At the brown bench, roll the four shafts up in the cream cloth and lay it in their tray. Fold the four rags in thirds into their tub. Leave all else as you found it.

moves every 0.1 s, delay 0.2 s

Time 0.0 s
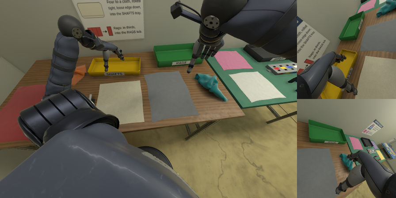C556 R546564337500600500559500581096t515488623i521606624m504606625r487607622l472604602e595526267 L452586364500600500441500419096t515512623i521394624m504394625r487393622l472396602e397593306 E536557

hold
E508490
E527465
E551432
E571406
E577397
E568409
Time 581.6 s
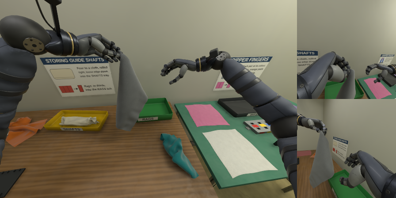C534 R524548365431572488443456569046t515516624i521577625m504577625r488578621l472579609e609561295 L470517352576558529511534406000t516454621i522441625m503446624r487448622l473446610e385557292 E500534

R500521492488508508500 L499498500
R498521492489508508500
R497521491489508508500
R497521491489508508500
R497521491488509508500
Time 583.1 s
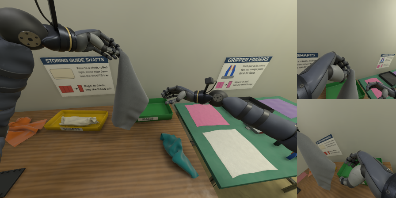C534 R521570356410541489481483597046t515516624i521577625m504577625r488578621l472579609e623569279 L470516352576558530510534407000t516454621i522441625m503446624r487448622l473446610e385556292 E500534

hold
hold
hold
hold
hold
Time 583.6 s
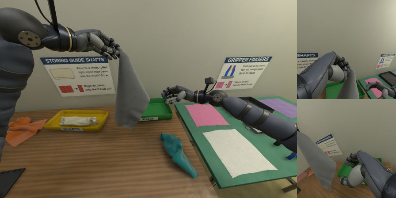C534 R521570356410541489481483597046t515516624i521577625m504577625r488578621l472579609e623569279 L470516352576558530510534407000t516454621i522441625m503446624r487448622l473446610e385556292 E500534

hold
hold
hold
hold
hold
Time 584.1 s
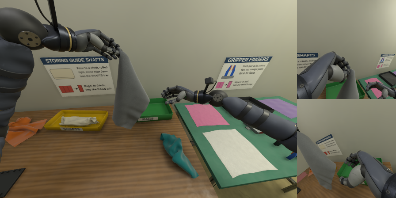C534 R521570356410541489481483597046t515516624i521577625m504577625r488578621l472579609e623569279 L470516352576558530510534407000t516454621i522441625m503446624r487448622l473446610e385556292 E500534

hold
hold
hold
hold
hold
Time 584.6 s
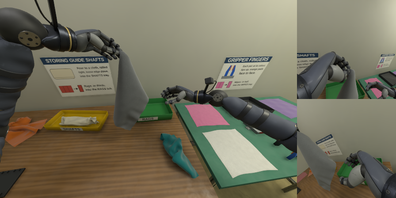C534 R521570356410541489481483597046t515516624i521577625m504577625r488578621l472579609e623569279 L470516352576558530510534407000t516454621i522441625m503446624r487448622l473446610e385556292 E500534

hold
hold
hold
hold
hold
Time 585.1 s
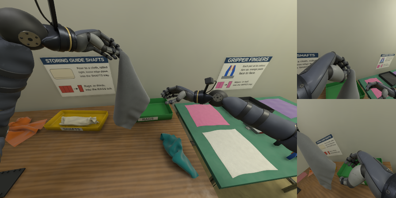C534 R521570356410541489481483597046t515516624i521577625m504577625r488578621l472579609e623569279 L470516352576558530510534407000t516454621i522441625m503446624r487448622l473446610e385556292 E500534

hold
hold
hold
hold
hold
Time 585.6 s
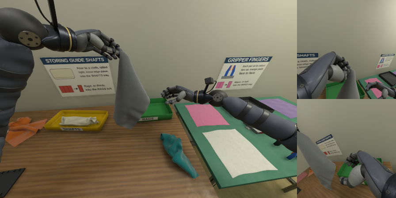C534 R521570356410541489481483597046t515516624i521577625m504577625r488578621l472579609e623569279 L470516352576558530510534407000t516454621i522441625m503446624r487448622l473446610e385556292 E500534

hold
hold
hold
hold
hold
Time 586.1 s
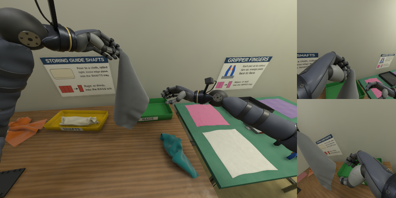C534 R521570356410541489481483597046t515516624i521577625m504577625r488578621l472579609e623569279 L470516352576558530510534407000t516454621i522441625m503446624r487448622l473446610e385556292 E500534

hold
hold
hold
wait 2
L500499498504505503500e495499495
L499499496507510506500
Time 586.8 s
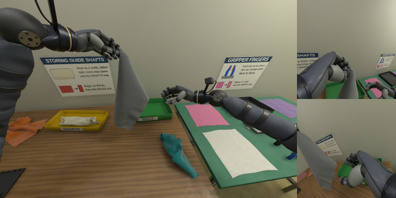C534 R521570356410541489481483597046t515516624i521577625m504577625r488578621l472579609e623569279 L470516352576558530510534407000t516454621i522441625m503446624r487448622l473446610e385556292 E500534

L498498495508511508500
L498499495509511508500
L498499495509512508500
L498499496509512507500
L499499496508511507500
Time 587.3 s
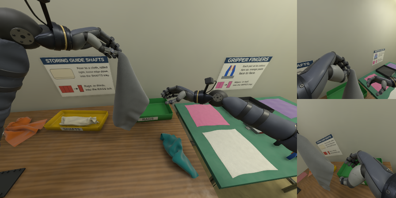C534 R521570356410541489481483597046t515516624i521577625m504577625r488578621l472579609e623569279 L470516349573564524487548413000t516454621i522441625m503446624r487448622l473446610e384557290 E500534

L499499495508511507500
L499498495509512508500
L499499495509512507500
L498499495509511505500
L498500494510511503500
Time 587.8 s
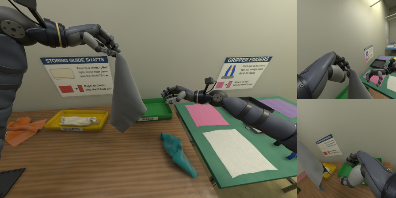C534 R521570356410541489481483597046t515516624i521577625m504577625r488578621l472579609e623569279 L469515347569570520463557427000t516454621i522441625m503446624r487448622l473446610e385558292 E500534

L498500494511511501500
L498500494511511501500
L498500494510510501500
L498500494510510501500
L498500494510511501500
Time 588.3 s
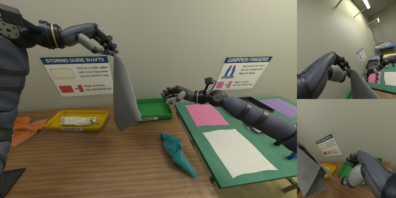C534 R521570356410541489481483597046t515516624i521577625m504577625r488578621l472579609e623569279 L468515344570569520448568448000t516453621i522441625m503446624r487448622l473446610e386563292 E500534

L499500494511511501500
L499500494511511502500
L498501494510511501500
L498500495507511499500
L499500497505511498500
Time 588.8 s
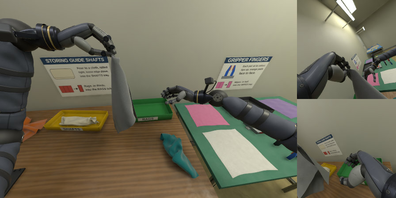C534 R521570356410541489481483597046t515516624i521577625m504577625r488578621l472579609e623569279 L467515340572567519438574474000t516453621i522441625m503446624r487448622l473446610e389568295 E500534

L499500498504510498500
L499501498504510497500i498518493
L499501497504511497500
L499501497504511497500
L499500498504510497500
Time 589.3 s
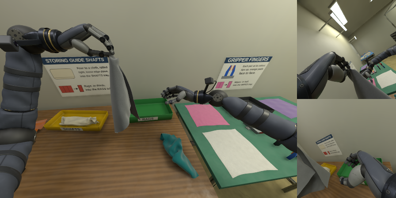C534 R521570356410541489481483597046t515516624i521577625m504577625r488578621l472579609e623569279 L466515339578562510439579492000t515454621i522441625m503446624r487448622l473446610e394572298 E500534

L499500498504510497500
L499500498504510497500
L500500498504510497500
L500500498504511497500
L499500497504510497500
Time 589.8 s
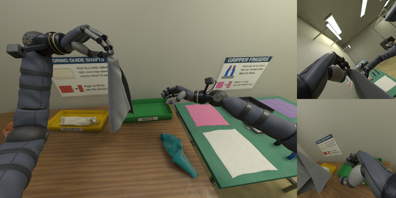C534 R521570356410541489481483597046t515516624i521577625m504577625r488578621l472579609e623569279 L466515337582557499444582509000t515454621i521441625m503446624r487448622l473446610e400573302 E500534

L499500498503506498500
L500500499501502500500
hold
hold
hold
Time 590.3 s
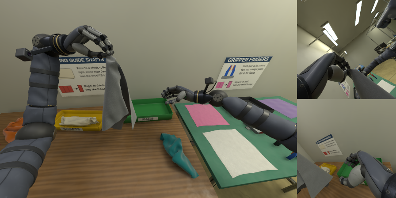C534 R521570356410541489481483597046t515516624i521577625m504577625r488578621l472579609e623569279 L466515336583555494447583518000t515454621i521441625m503446624r487448622l473446610e404573304 E500534

hold
hold
hold
hold
hold
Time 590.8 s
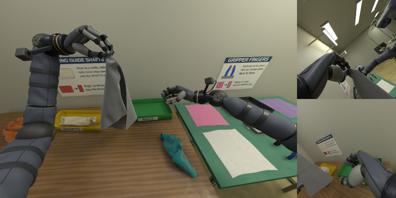C534 R521570356410541489481483597046t515516624i521577625m504577625r488578621l472579609e623569279 L466515336583555494447583518000t515454621i521441625m503446624r487448622l473446610e404573304 E500534

hold
hold
hold
hold
hold
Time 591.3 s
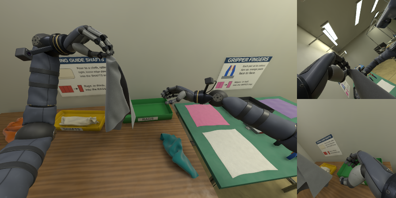C534 R521570356410541489481483597046t515516624i521577625m504577625r488578621l472579609e623569279 L466515336583555494447583518000t515454621i521441625m503446624r487448622l473446610e404573304 E500534

hold
hold
hold
hold
hold
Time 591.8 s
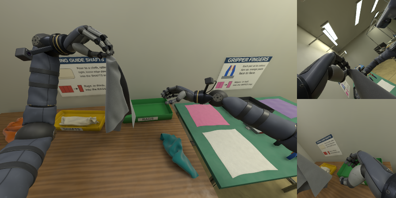C534 R521570356410541489481483597046t515516624i521577625m504577625r488578621l472579609e623569279 L466515336583555494447583518000t515454621i521441625m503446624r487448622l473446610e404573304 E500534

hold
hold
hold
hold
hold
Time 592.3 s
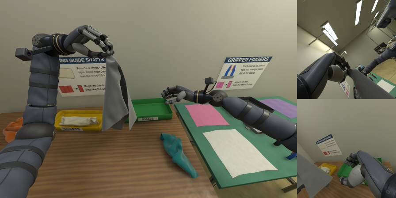C534 R521570356410541489481483597046t515516624i521577625m504577625r488578621l472579609e623569279 L466515336583555494447583518000t515454621i521441625m503446624r487448622l473446610e404573304 E500534

hold
hold
hold
hold
hold
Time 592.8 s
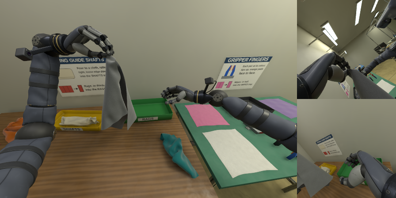C534 R521570356410541489481483597046t515516624i521577625m504577625r488578621l472579609e623569279 L466515336583555494447583518000t515454621i521441625m503446624r487448622l473446610e404573304 E500534

hold
hold
hold
hold
hold
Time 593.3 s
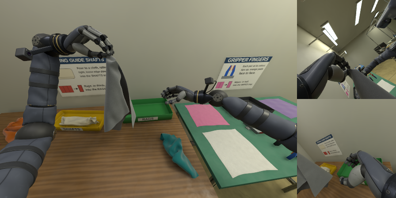C534 R521570356410541489481483597046t515516624i521577625m504577625r488578621l472579609e623569279 L466515336583555494447583518000t515454621i521441625m503446624r487448622l473446610e404573304 E500534

hold
hold
hold
hold
hold
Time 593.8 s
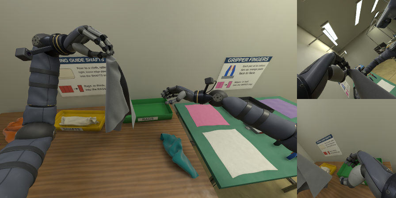C534 R521570356410541489481483597046t515516624i521577625m504577625r488578621l472579609e623569279 L466515336583555494447583518000t515454621i521441625m503446624r487448622l473446610e404573304 E500534

hold
hold
hold
hold
hold
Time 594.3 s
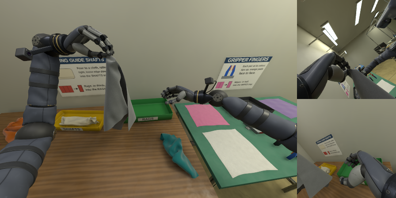C534 R521570356410541489481483597046t515516624i521577625m504577625r488578621l472579609e623569279 L466515336583555494447583518000t515454621i521441625m503446624r487448622l473446610e404573304 E500534

hold
hold
hold
hold
hold
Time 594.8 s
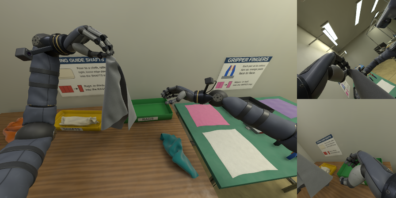C534 R521570356410541489481483597046t515516624i521577625m504577625r488578621l472579609e623569279 L466515336583555494447583518000t515454621i521441625m503446624r487448622l473446610e404573304 E500534

hold
hold
hold
hold
hold
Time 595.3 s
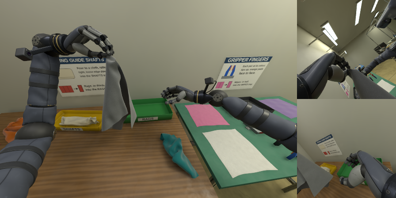C534 R521570356410541489481483597046t515516624i521577625m504577625r488578621l472579609e623569279 L466515336583555494447583518000t515454621i521441625m503446624r487448622l473446610e404573304 E500534

hold
hold
hold
hold
hold
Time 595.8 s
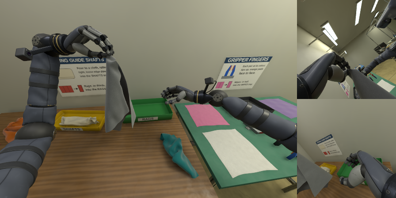C534 R521570356410541489481483597046t515516624i521577625m504577625r488578621l472579609e623569279 L466515336583555494447583518000t515454621i521441625m503446624r487448622l473446610e404573304 E500534

hold
hold
hold
hold
hold
